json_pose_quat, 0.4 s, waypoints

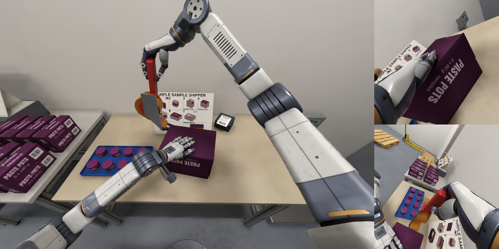R 571 117 512, -10 23 -97, 18 96 21, 16, tips 17 37 123, 22 67 126, 4 68 125, -12 63 121, -28 65 110. L 474 28 147, 26 -22 -94, -72 60 -34, 30, tips 56 -104 74, 27 -143 97, 5 -153 103, -17 -144 98, -40 -123 85. Base. Head 0 43. Camera 131 1 688, 73 0 -68, 0 -100 0
{"right": {"position": [0.571, 0.117, 0.512], "rotation": [0.062, -0.083, -0.988, -0.113], "gripper": 0.016, "thumb": [0.017, 0.037, 0.123], "index": [0.022, 0.067, 0.126], "middle": [0.004, 0.068, 0.125], "ring": [-0.012, 0.063, 0.121], "little": [-0.028, 0.065, 0.110]}, "left": {"position": [0.474, 0.028, 0.147], "rotation": [0.070, -0.416, 0.893, -0.157], "gripper": 0.030, "thumb": [0.056, -0.104, 0.074], "index": [0.027, -0.143, 0.097], "middle": [0.005, -0.153, 0.103], "ring": [-0.017, -0.144, 0.098], "little": [-0.040, -0.123, 0.085]}, "base": [0.000, 0.000, 0.000], "head": [0.000, 0.749]}

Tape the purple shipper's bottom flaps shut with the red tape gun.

{"right": {"position": [0.587, 0.189, 0.457], "rotation": [0.048, -0.073, -0.987, -0.134], "gripper": 0.002, "thumb": [0.018, 0.066, 0.109], "index": [0.020, 0.046, 0.118], "middle": [0.005, 0.058, 0.120], "ring": [-0.012, 0.064, 0.121]}, "left": {"position": [0.472, 0.029, 0.137], "rotation": [0.057, -0.415, 0.898, -0.134], "gripper": 0.014, "index": [0.027, -0.141, 0.099], "middle": [0.007, -0.144, 0.112], "ring": [-0.018, -0.145, 0.096]}, "head": [0.002, 0.749]}
